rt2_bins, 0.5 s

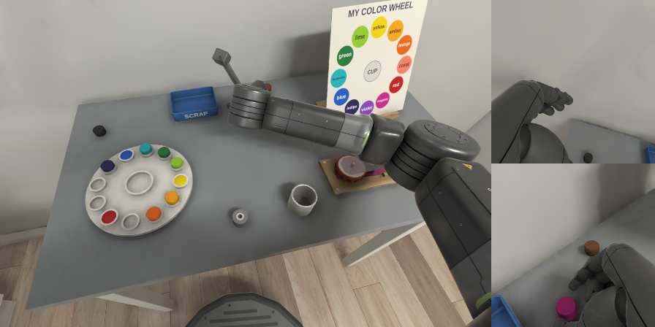R 652 -24 26, 51 43 -74, 65 -76 0, 23, tips 15 20 125, 15 72 126, 6 43 74, -10 40 66, -21 39 59. L 456 375 298, 45 -55 -70, -77 -64 0, 96, tips 15 12 123, 21 -106 124, 4 -106 125, -13 -107 122, -28 -104 102. Base. Camera 151 -3 456, 57 -5 -82, -7 -100 1

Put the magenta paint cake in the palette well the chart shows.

0 129 129 122 128 128 128 255 128 137 126 130 116 125 128 128 127 128 128 126 128 128 126 128 128 128 128 128 128 0 128 128 128 128 128 128 128 128 128 128 128 128 128 128 128 128 128 128
